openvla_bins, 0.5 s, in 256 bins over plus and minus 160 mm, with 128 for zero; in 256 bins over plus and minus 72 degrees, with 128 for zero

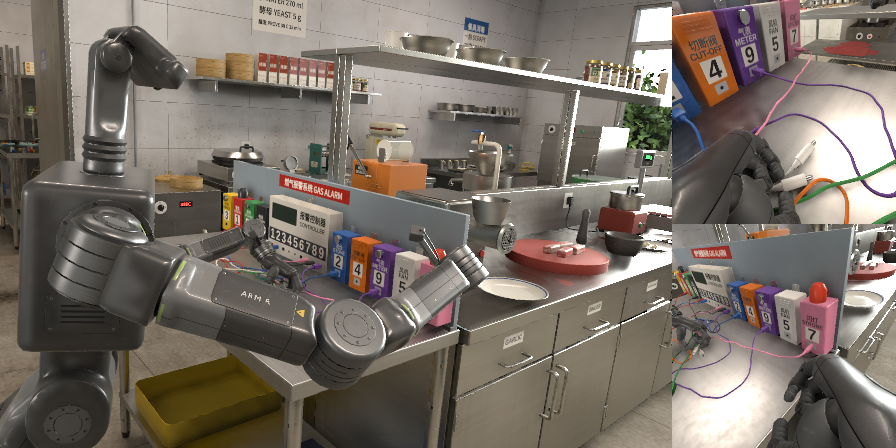R 130 175 1086, -65 63 43, 44 -16 88, 10, tips 18 29 106, 17 65 108, 7 43 74, -10 40 66, -21 40 59. L -149 216 1453, -4 95 -30, -100 -5 -5, 7, tips 18 -32 105, 18 -63 107, 7 -44 74, -10 -40 66, -21 -39 60. Base. Camera 526, 6 -98 -21

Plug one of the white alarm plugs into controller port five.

128 128 128 128 128 128 27 128 128 128 128 128 128 128 128 128 128 128 128 128 128 128 128 128 128 128 128 128 26 127 129 128 128 127 128 128 128 128 128 128 128 128 128 128 128 128 128
